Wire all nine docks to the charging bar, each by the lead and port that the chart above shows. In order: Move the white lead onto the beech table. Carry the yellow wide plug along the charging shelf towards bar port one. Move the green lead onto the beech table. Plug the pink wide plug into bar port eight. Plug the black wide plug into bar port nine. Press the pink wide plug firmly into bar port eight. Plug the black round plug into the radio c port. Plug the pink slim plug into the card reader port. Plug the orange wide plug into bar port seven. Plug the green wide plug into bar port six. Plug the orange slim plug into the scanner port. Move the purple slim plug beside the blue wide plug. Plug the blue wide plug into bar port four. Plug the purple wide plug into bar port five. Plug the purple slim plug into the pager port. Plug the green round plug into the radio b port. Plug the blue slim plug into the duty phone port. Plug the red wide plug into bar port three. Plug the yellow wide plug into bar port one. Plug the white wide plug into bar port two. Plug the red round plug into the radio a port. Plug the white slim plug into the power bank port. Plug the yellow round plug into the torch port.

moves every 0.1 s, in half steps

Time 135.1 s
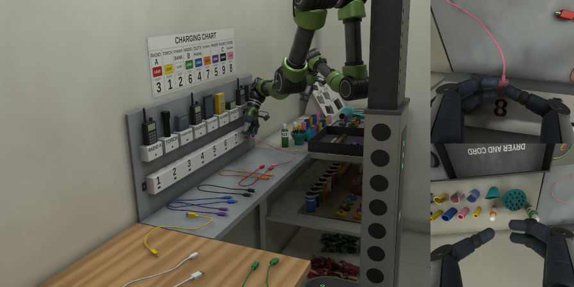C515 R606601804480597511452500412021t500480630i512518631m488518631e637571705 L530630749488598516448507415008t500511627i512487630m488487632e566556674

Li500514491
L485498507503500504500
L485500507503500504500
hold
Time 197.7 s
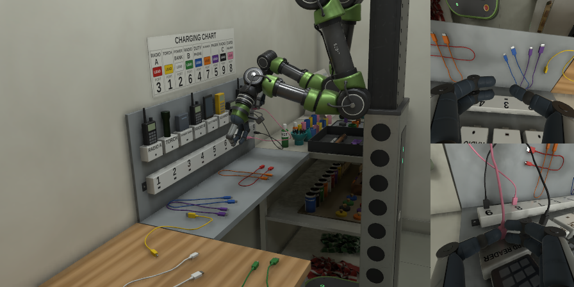C515 R542601770464590475467463413004t500490627i512512631m488511632e624572724 L510604632480597511452500412021t500520630i512482631m488481630e608567610

Rt500498500i500501500m500502500
Rt500497500i500503500m500503500
R500498498t500496500i500505500m500505500
R502498500502500502500t500493501i500507500m500507500
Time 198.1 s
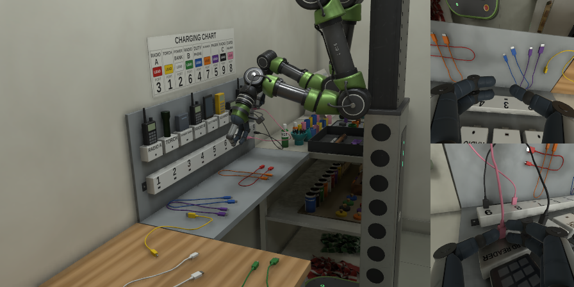C515 R541601770464590475467463413010t500487627i512514631m488514632e624572724 L510604632480597511452500412021t500520630i512482631m488481630e608567610

R508494498503500505500m500506499
R514486499506500509500t500496502i500503499m500503499
R520478498507500515500i500500499
R526472499510500516500t500499501
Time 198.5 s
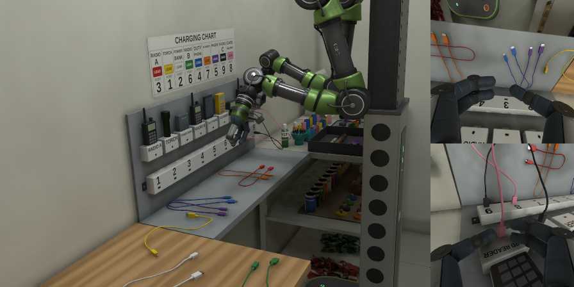C515 R542600770461589477468463412020t500481629i512519631m488519631e627572722 L510604632480597511452500412021t500520630i512482631m488481630e608567610

R530470498512500520500
R530472496512500518500
R522480496507500515500
R514490497504500507500
